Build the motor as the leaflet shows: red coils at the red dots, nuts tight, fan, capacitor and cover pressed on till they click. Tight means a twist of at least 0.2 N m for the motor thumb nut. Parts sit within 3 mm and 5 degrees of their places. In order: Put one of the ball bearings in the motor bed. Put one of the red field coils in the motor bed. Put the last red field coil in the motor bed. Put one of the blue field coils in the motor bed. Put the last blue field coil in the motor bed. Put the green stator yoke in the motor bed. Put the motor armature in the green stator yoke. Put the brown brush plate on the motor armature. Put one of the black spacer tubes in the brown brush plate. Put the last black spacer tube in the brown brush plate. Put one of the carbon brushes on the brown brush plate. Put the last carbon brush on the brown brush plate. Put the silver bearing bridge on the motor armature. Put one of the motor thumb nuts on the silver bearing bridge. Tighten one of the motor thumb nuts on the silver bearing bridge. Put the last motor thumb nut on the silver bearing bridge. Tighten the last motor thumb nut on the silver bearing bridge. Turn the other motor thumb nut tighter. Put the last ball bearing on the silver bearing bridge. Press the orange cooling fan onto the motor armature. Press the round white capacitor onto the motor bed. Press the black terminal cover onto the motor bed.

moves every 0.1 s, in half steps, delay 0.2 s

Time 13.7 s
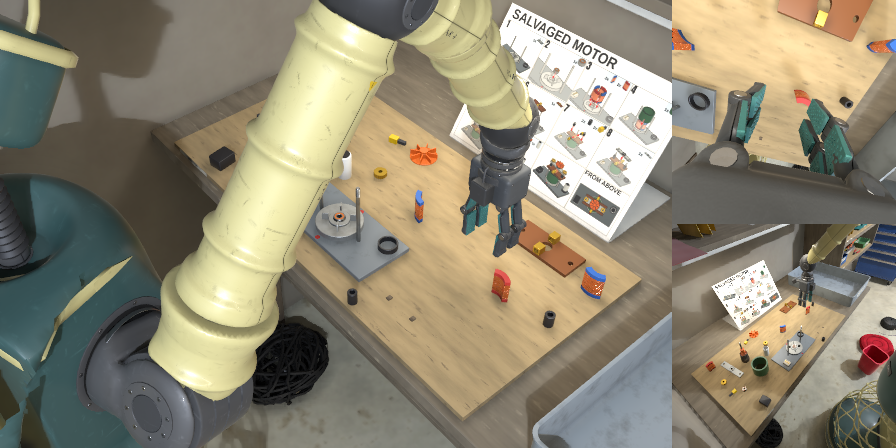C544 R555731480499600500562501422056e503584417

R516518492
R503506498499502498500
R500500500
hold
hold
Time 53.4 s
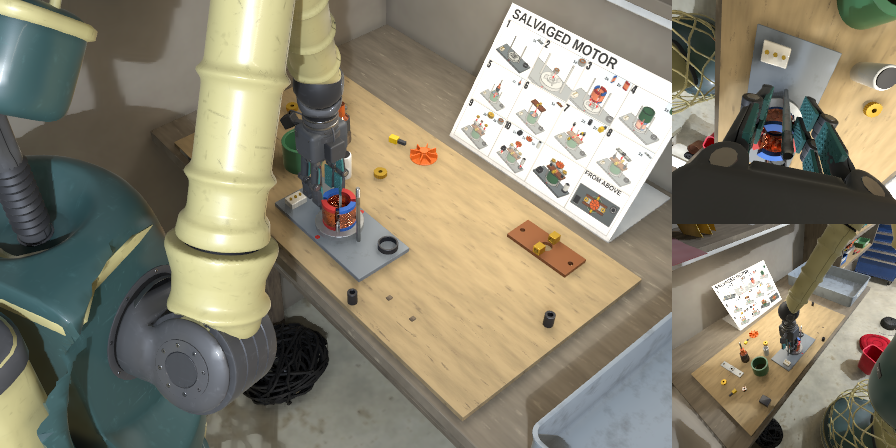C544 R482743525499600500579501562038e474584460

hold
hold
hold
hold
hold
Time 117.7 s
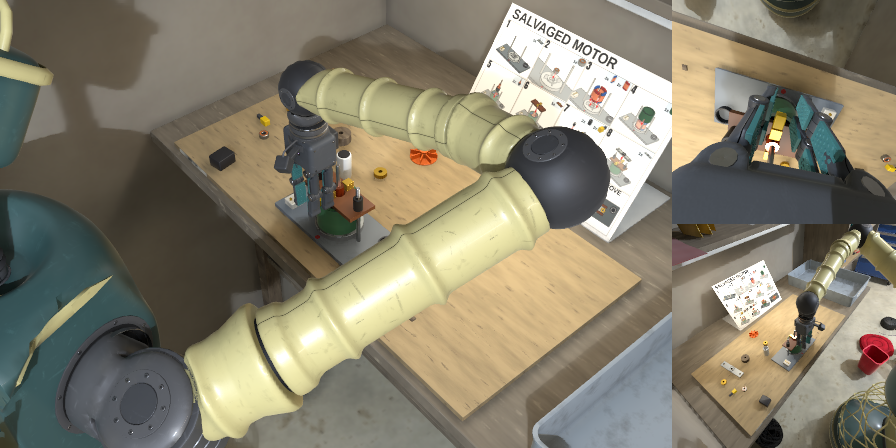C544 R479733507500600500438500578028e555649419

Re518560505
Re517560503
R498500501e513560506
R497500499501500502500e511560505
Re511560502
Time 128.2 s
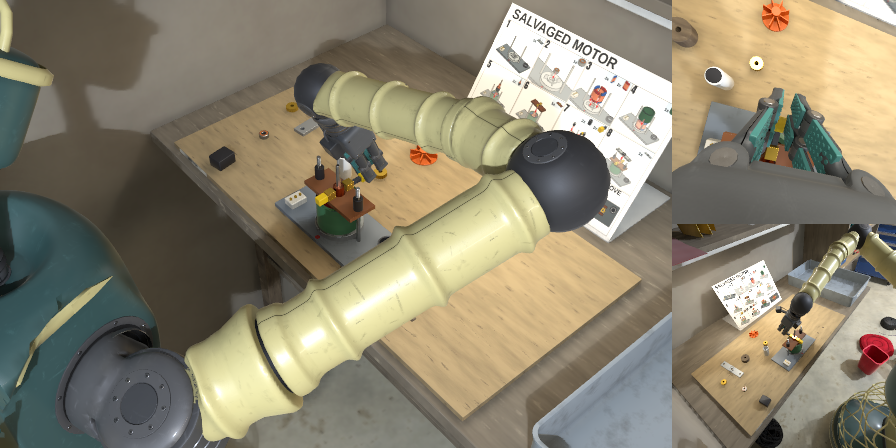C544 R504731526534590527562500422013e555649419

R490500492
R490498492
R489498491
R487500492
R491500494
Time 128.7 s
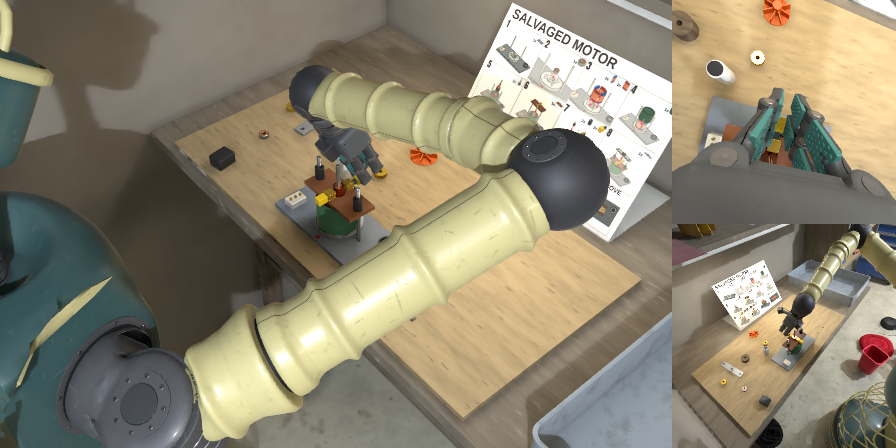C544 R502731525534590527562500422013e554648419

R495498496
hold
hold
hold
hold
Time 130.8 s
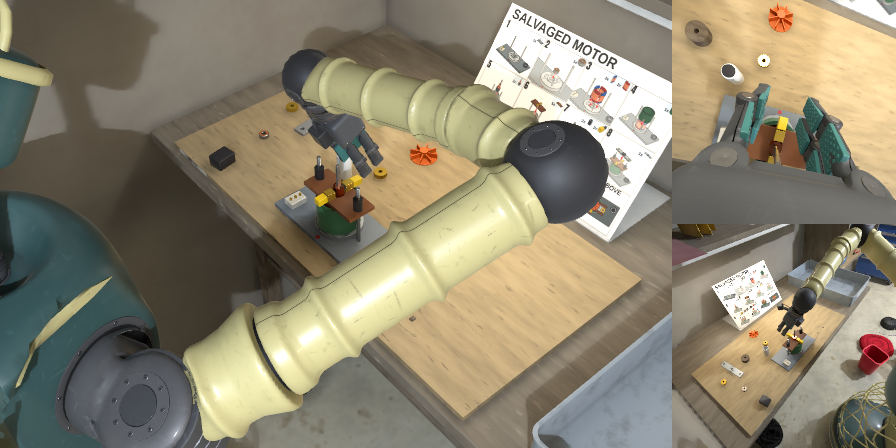C544 R499723527532591527563501422046e553645419

R469532608488496515500e462532595
R470530609490496514500e458536595
R469530608490494514500e454540593
R469530608490494514500e450542591
R469532608489496512500e445546590
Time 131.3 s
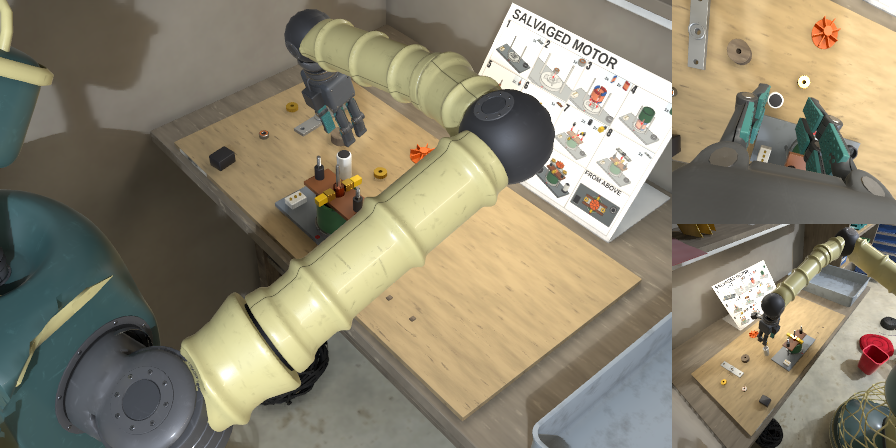C544 R492728554520596517565500424046e544650441

R469532608489496512500e437552593
R469532608489494512500e430554590
R470530607492494513500e425556586
R471530604491496511500e414560587
R472530595492496510500
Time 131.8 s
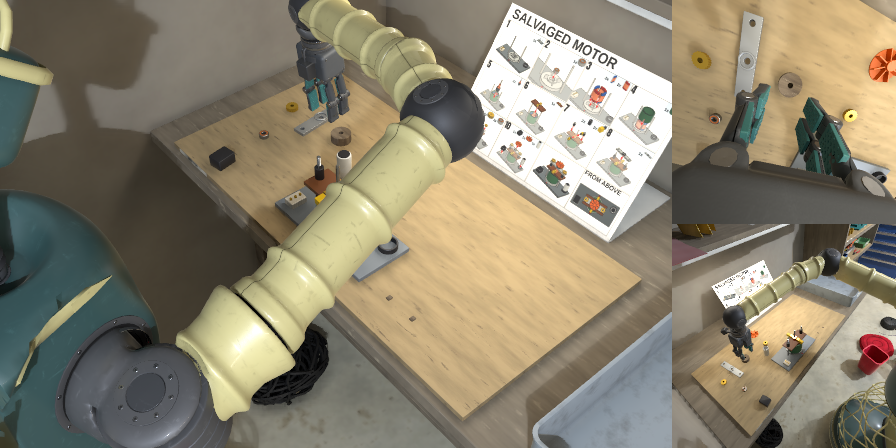C544 R484736583507600506569499428046e527663467

R478530568494498506500
R490528538498498504500
R498518516
hold
hold
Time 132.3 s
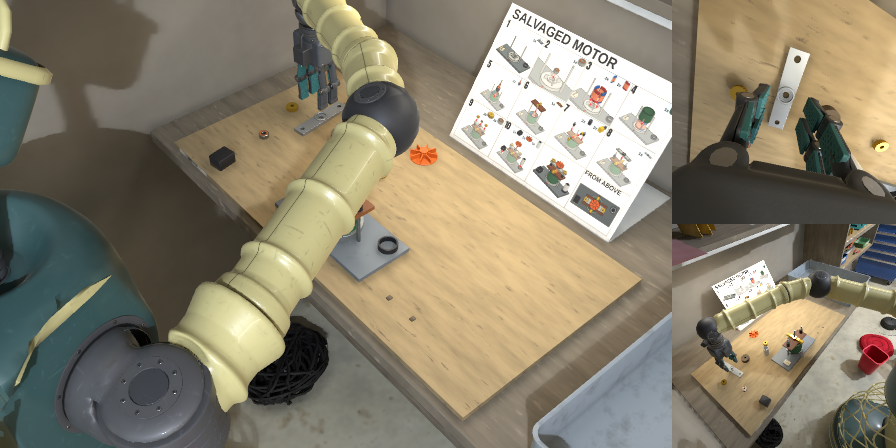C544 R478743601499600499571500429046e507676485

hold
R501516497
R502534499501502497500
R502542499e504526502
R500540500e504528502
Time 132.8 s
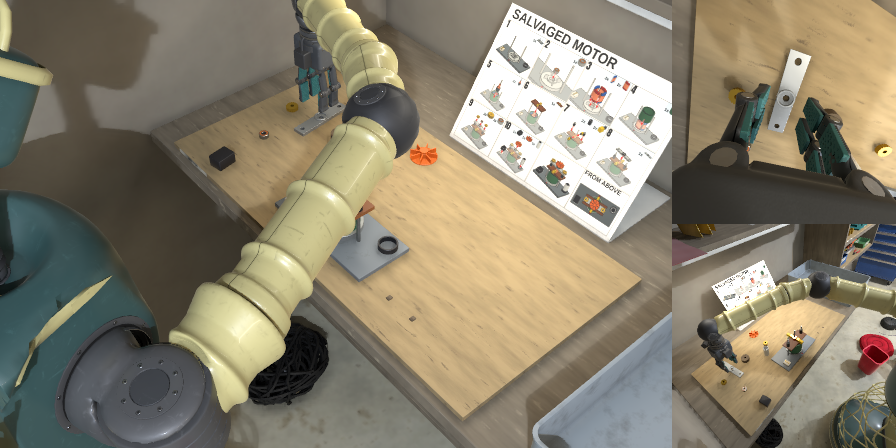C544 R479746601500600500571500430046e507677485

R502536499e503516498
R501530497e501512502
R499516498
hold
hold
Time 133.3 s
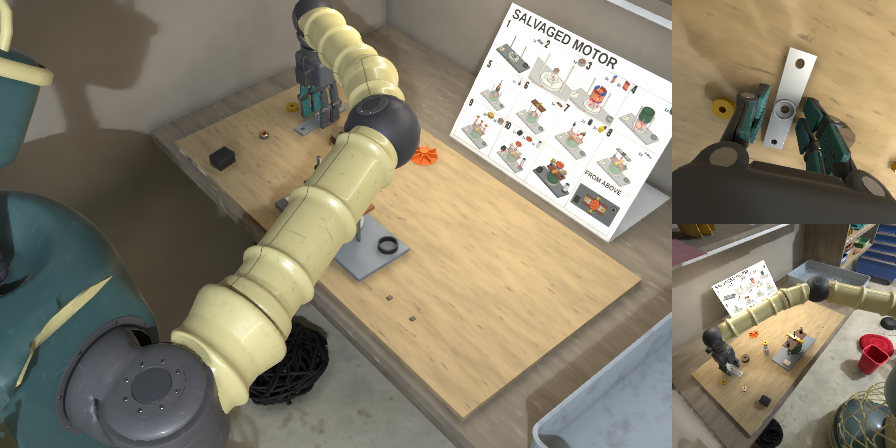C544 R479756601501600500570500429046e508682486

hold
R498500501500500500460
R498500501500500500460
R500500500500500500460
R500500500500500500490
R500498500500500500490
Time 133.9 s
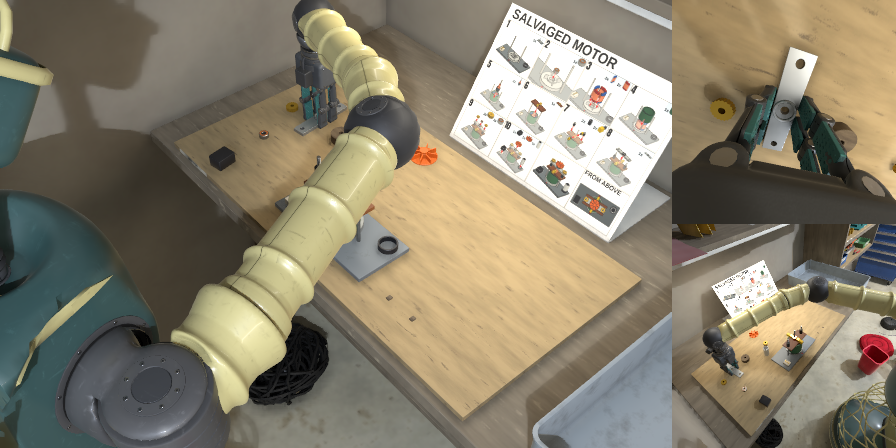C544 R479756601501600500570500429029e507683486

R500498500500500500490
hold
hold
R499500498
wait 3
R501478497
R502454492500498500500
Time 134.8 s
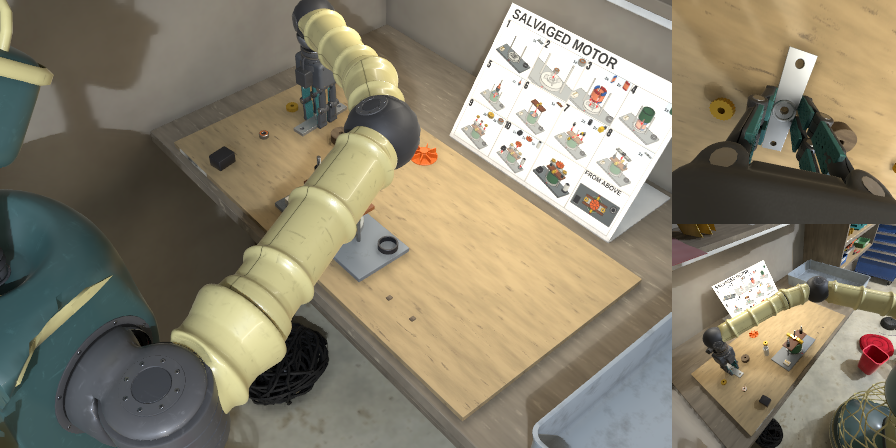C544 R479756601501600500570500429030e508683486

R504432471500488500500e531460474
R507426445500474500500e556456455
R514430421500460500500e576452437
R516440402498450501500e582456428
R515446393497446502500e582462421
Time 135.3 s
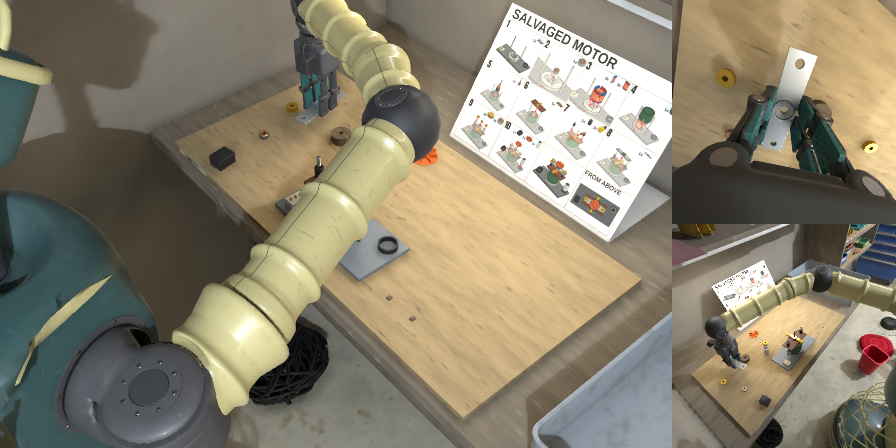C544 R480742593501600501579500439030e514675480

R516446391497444502500e578468419
R515448389497444502500e573472418
R515448389497444502500e567474417
R516448391497444499500e559478419
R516448391497444499500e557482416
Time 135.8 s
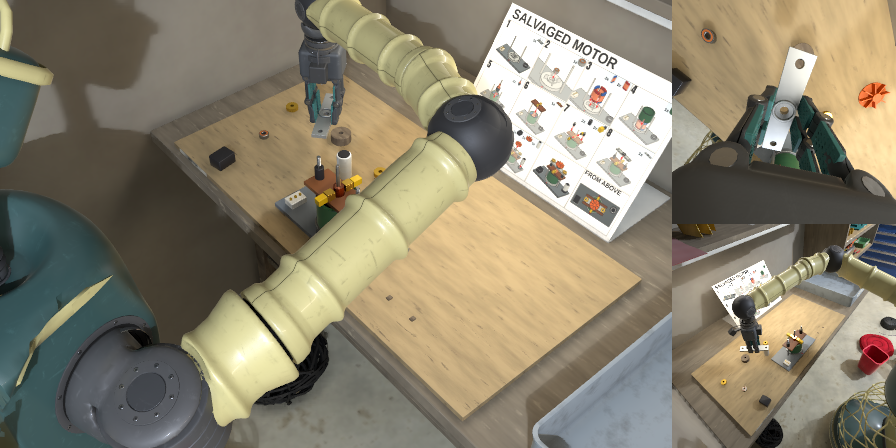C544 R484728564500600502599500485030e536664459

R516450391496444501500e551482415
R516448391497444502500e549488414
R516448391498446501500e544492415
R516452395497446499500e540492416
R513472407497456499500e533500430
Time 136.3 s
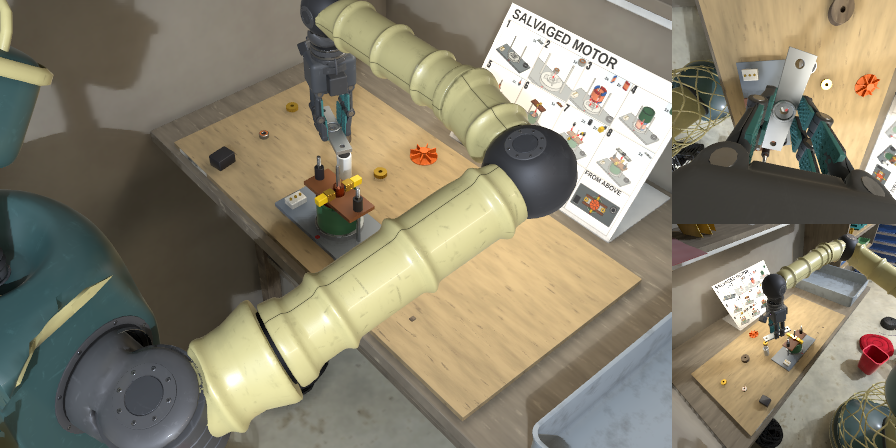C544 R488714535500600502593500536030e551659435

R509498427497468499500
R505524461496482501500
R501536487
R500526500
hold
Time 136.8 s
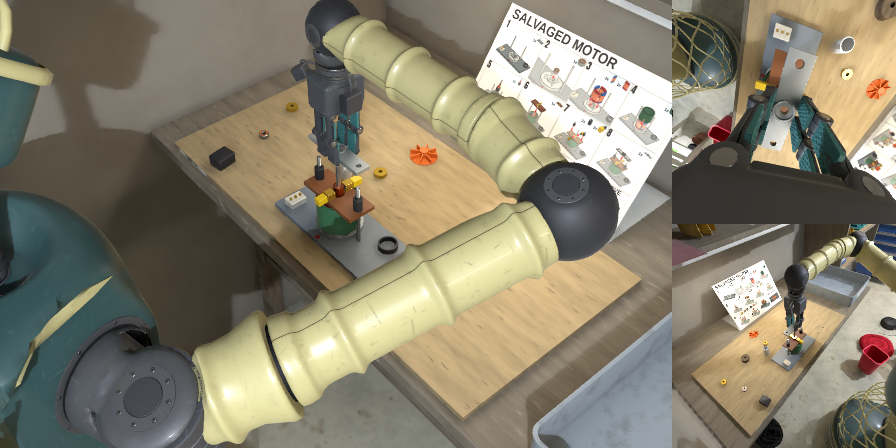C544 R491712516500600500578500562030e559659418

R499498498
hold
R497502499
R495506496503500501500
R496510493e504512495
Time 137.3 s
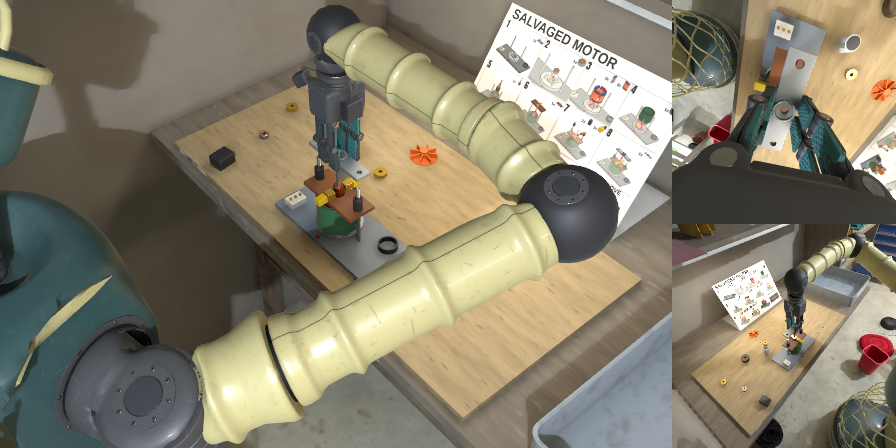C544 R491715516500600500578500562030e559661418

R497512495
R499512498
R498510501
R497512499
R499514498
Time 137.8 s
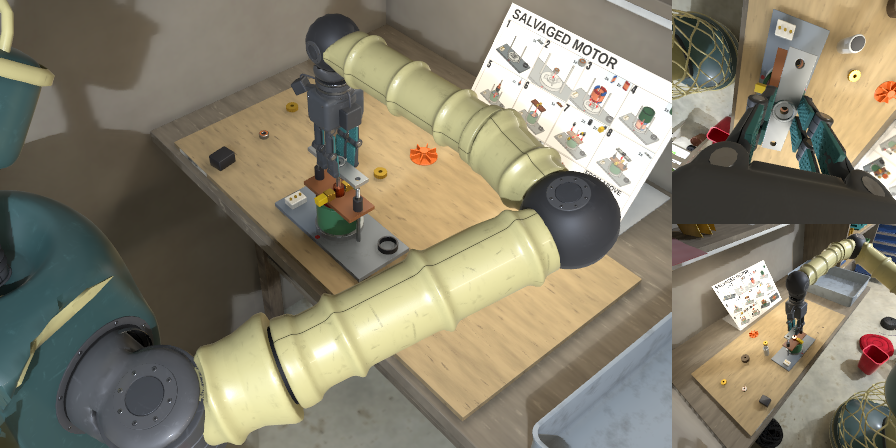C544 R490718515500600501578500562030e560663417

R500514500
R498512501
R497510499
R499512498
R500516500e502512503
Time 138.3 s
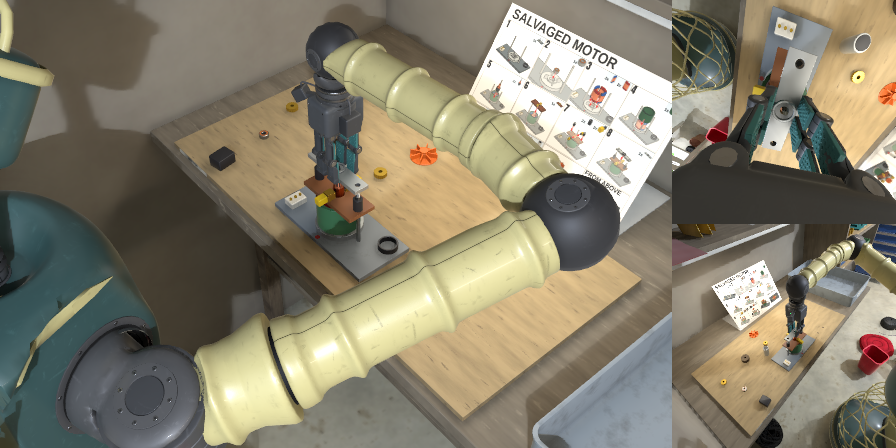C544 R490721515500600501578500562030e560664418

R500520500e504516502
R498520501e502512503
R500518500e501508502
R499514498e499506503
hold
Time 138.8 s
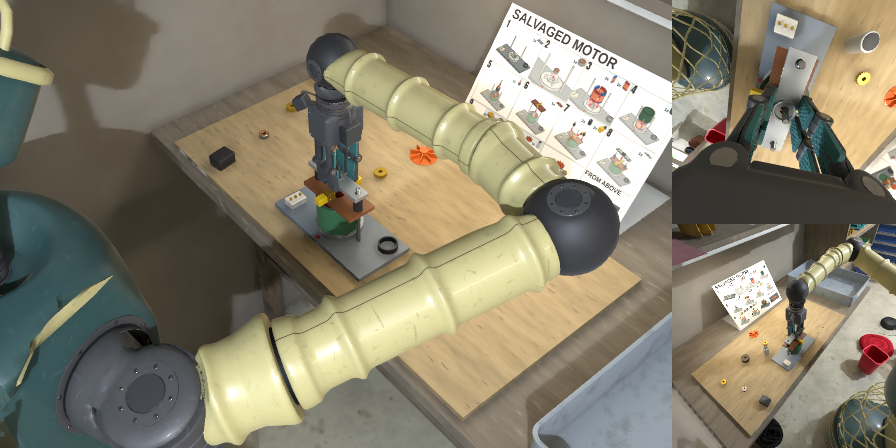C544 R490726515500600501578500562030e561666418

hold
R498506501
hold
R498506501500500500515
R500506500500500500514
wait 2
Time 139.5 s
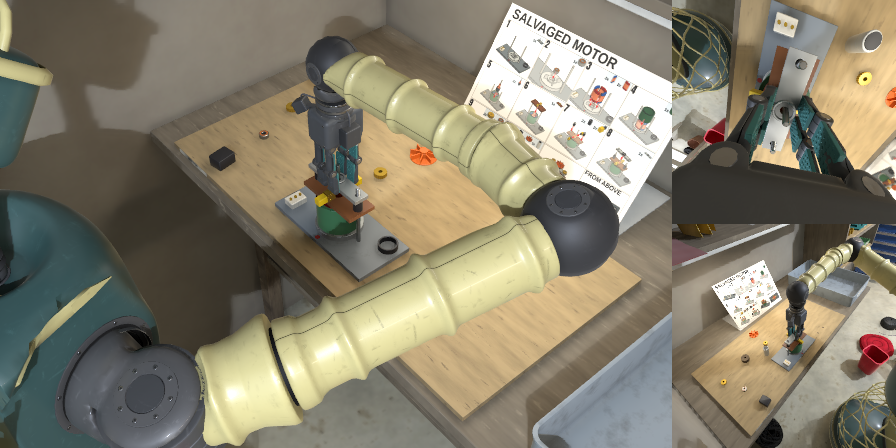C544 R490727515500600501578499562034e561667418

hold
hold
hold
R498484501
R498464501
R498442501e495476496
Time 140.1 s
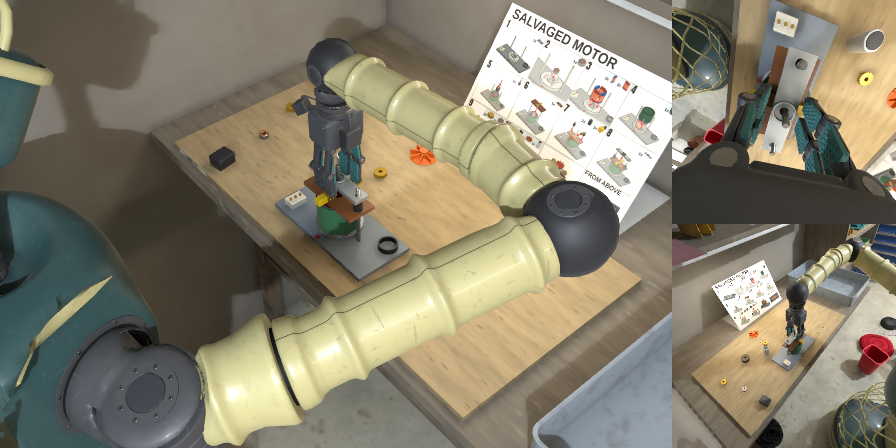C544 R490728515500600501578499562044e561667418

R502432506500498500500e493476500
R513452534500482500500e489488519
R526486567499466498500e485504542
R532522591497452499500e483524557
R536544596500442500500e480534564
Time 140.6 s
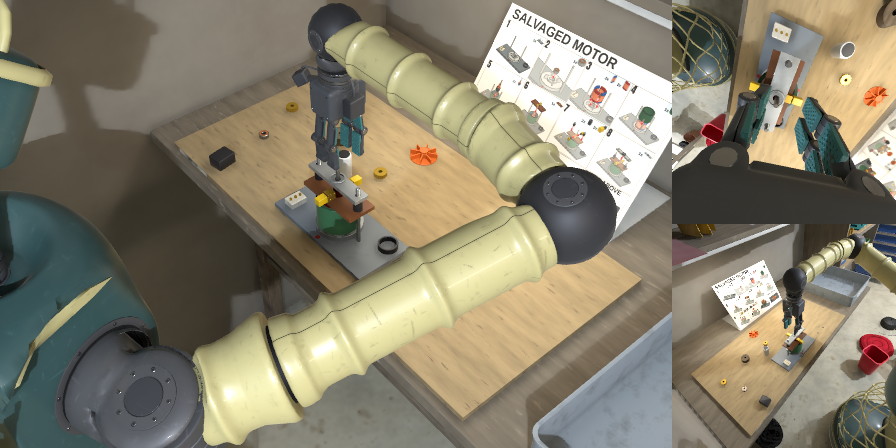C544 R491715518500600502575499567044e559662419

R536552596502438499500e479538562
R536554594502440499500e478540561
R531558583502446499500e477536556
R525562565502456499500e483538543
R516564542503474498500e490538528
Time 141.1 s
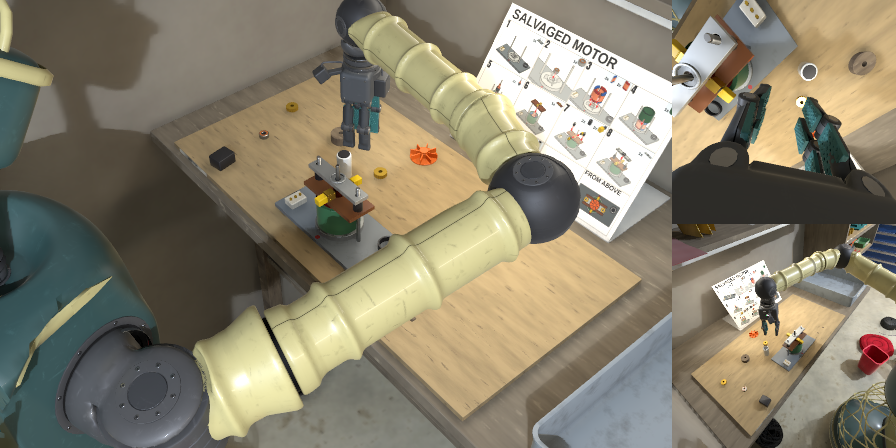C544 R502726545499600500528501596044e554671435

R511562527503490498500e495534518
R504556514
R502546506
R498524501
hold
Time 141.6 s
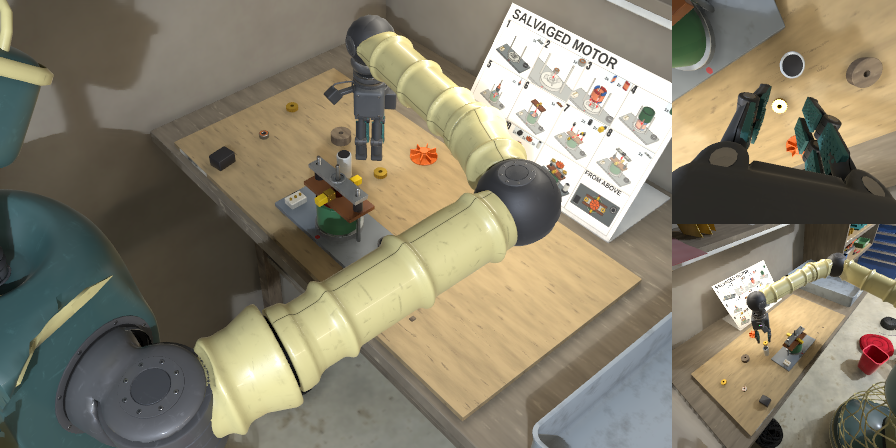C544 R505742554500600500511500599044e551679443

R499500498
hold
R500500500
hold
R504508499
R515522497
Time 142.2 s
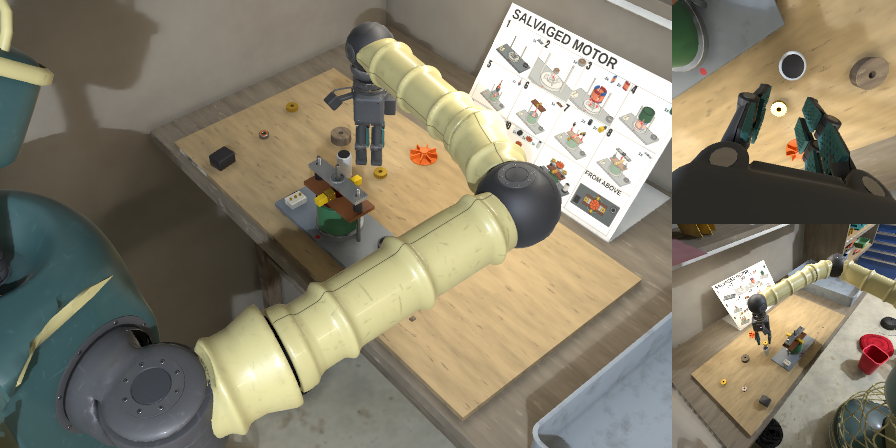C544 R505744554500600501511499599044e551680443

R523536494e509522489
R524542493498500501500e509530492
R517542496
R506536498
R499526498
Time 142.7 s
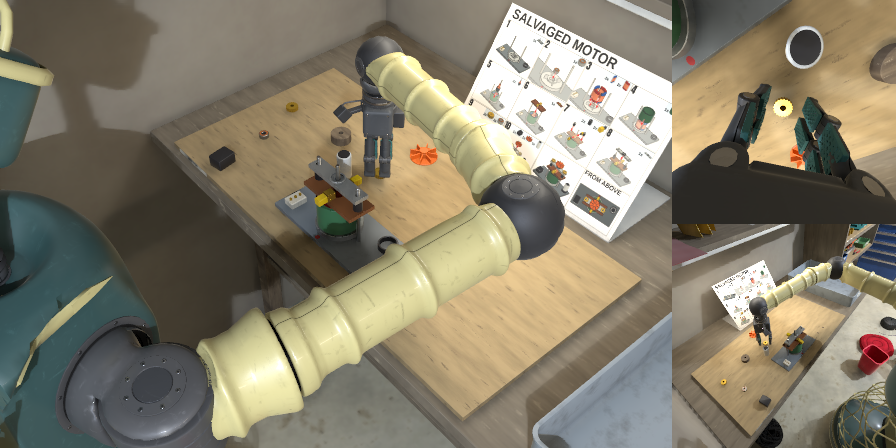C544 R510752553499600500511500599044e553685442

R499510498
hold
hold
hold
R500500500500500500460
R500500500500500500460
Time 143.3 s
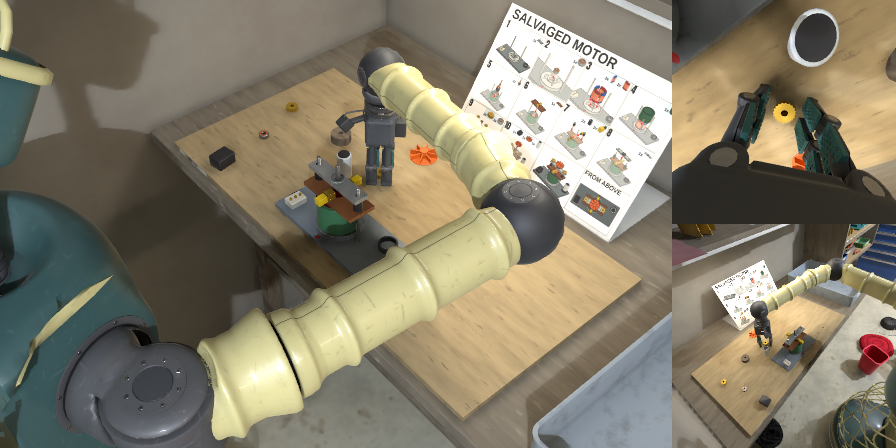C544 R510756553499600500511500599044e553687441

R500500500500500500460
R498500501500500500472
hold
hold
hold
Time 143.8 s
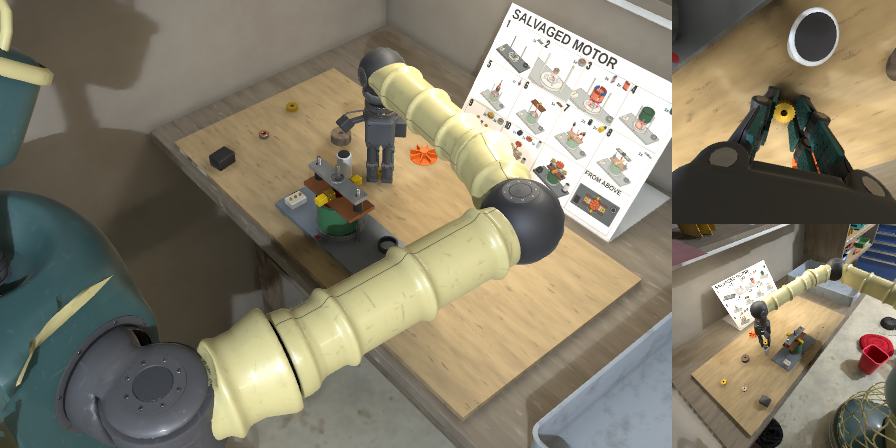C544 R510756553499600500511500599024e553687441

hold
R499480498
R496456493500496500500e501482497
R481434479500472500500e506474487
R466424463500446500500e508468480
R456418452499430498500e509462474
R451422444499422498500e509468474
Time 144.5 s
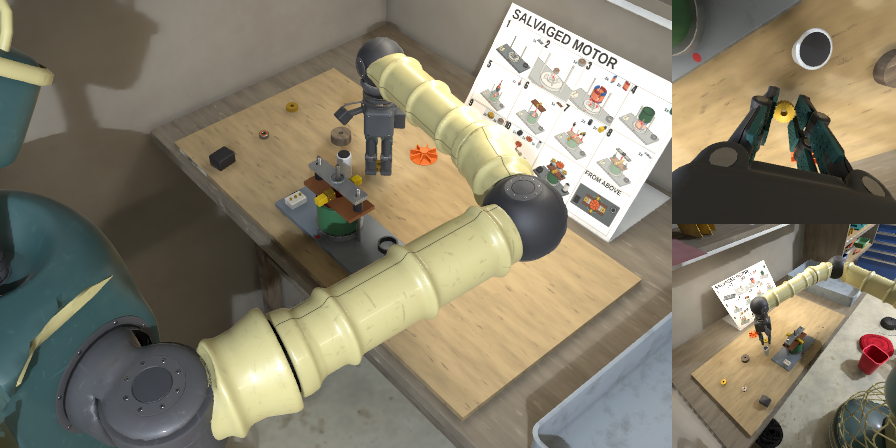C544 R509749551499600500503500600024e554683440

R449422442498418501500e509470474
R449424442498416501500e506468479
R449422442498416501500e504468481
R448424441497416499500e503474483
R448424441497418499500e501476487
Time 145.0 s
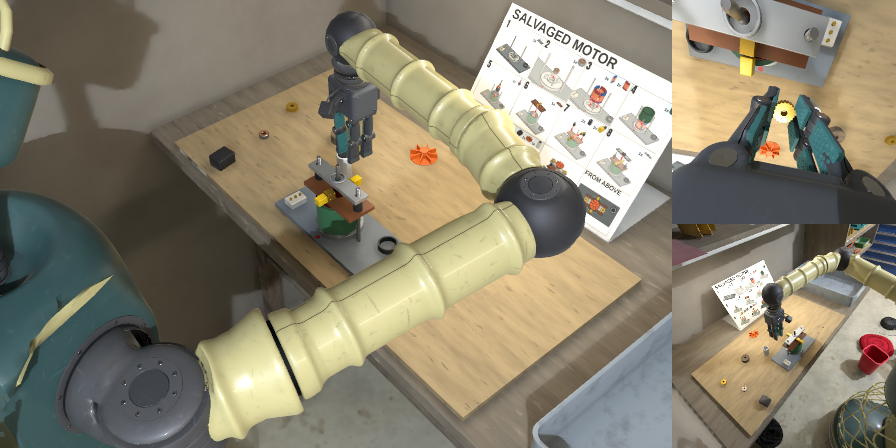C544 R496727537500600501436500577024e556674433

R449434442498422501500e501478487
R455470451498442501500e502492492
R464508461498466501500e504508495
R480534477498484501500
R493538493
